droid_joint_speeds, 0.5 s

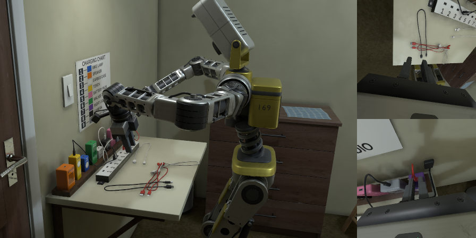R joints 94 47 -121 86 48 -35 70, 622 -293 104, 69 -1 -72, 0 -100 2, 11. L joints 109 77 -107 106 115 -86 27, 373 316 213, -11 -34 -93, 0 -94 35, 26. Torso joints 426. Base. Camera -22 1434 672, 19 -94 -29, -98 -21 3

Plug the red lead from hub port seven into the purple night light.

[0.06, 0.02, 0.01, 0.03, 0.07, -0.04, -0.06, 1.00, 0.00, 0.01, 0.00, 0.01, 0.00, 0.00, 0.00, 0.77, 0.000, 0.000, 0.000, 0.000]
